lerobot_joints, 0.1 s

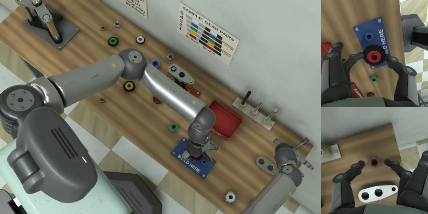R joints 43 26 -35 50 -41 -39 152, 746 -316 44, 47 1 -88, 1 -100 -1, 47, tips 0 -33 145, 23 103 129, 0 32 146, -23 103 129. L joints 72 1 -100 78 -71 -13 155, 455 -91 77, -2 -10 -99, -98 18 0, 48, tips 0 33 145, 23 -79 145, 0 -32 146, -23 -79 145. Torso joints 875. Base. Camera 154 -229 1448, 22 26 -94, 76 -65 0
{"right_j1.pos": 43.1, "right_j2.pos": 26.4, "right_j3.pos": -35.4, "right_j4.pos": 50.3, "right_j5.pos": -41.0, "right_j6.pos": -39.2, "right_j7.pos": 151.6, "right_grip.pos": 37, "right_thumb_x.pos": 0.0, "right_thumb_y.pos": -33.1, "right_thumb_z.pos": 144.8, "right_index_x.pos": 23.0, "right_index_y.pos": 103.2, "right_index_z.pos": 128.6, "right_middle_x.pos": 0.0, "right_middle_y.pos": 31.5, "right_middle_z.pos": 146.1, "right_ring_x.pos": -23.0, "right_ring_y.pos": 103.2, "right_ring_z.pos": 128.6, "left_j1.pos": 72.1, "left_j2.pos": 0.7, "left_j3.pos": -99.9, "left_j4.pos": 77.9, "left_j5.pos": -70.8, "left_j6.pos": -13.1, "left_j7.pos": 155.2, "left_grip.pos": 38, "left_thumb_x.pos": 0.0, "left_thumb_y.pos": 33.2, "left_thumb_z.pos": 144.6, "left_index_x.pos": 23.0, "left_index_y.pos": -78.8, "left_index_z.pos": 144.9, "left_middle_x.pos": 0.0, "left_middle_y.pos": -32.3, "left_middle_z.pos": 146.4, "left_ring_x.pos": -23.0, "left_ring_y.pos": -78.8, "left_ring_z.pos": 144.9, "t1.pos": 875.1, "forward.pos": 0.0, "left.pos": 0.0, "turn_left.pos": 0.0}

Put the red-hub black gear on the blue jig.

{"right_j1.pos": 43.1, "right_j2.pos": 26.4, "right_j3.pos": -35.4, "right_j4.pos": 50.4, "right_j5.pos": -41.0, "right_j6.pos": -39.2, "right_j7.pos": 151.6, "right_grip.pos": 38, "right_thumb_x.pos": 0.0, "right_thumb_y.pos": -33.3, "right_thumb_z.pos": 145.4, "right_index_x.pos": 23.0, "right_index_y.pos": 103.4, "right_index_z.pos": 129.0, "right_middle_x.pos": 0.0, "right_middle_y.pos": 31.9, "right_middle_z.pos": 146.2, "right_ring_x.pos": -23.0, "right_ring_y.pos": 103.4, "right_ring_z.pos": 129.0, "left_j1.pos": 72.1, "left_j2.pos": 1.0, "left_j3.pos": -99.9, "left_j4.pos": 78.3, "left_j5.pos": -70.8, "left_j6.pos": -13.2, "left_j7.pos": 155.3, "left_grip.pos": 26, "left_thumb_x.pos": 0.0, "left_thumb_y.pos": 17.0, "left_thumb_z.pos": 140.8, "left_index_x.pos": 23.0, "left_index_y.pos": -78.7, "left_index_z.pos": 145.0, "left_middle_x.pos": 0.0, "left_middle_y.pos": -7.2, "left_middle_z.pos": 139.4, "left_ring_x.pos": -23.0, "left_ring_y.pos": -78.7, "left_ring_z.pos": 145.0, "t1.pos": 875.2, "forward.pos": 0.1, "left.pos": 0.0, "turn_left.pos": 0.0}
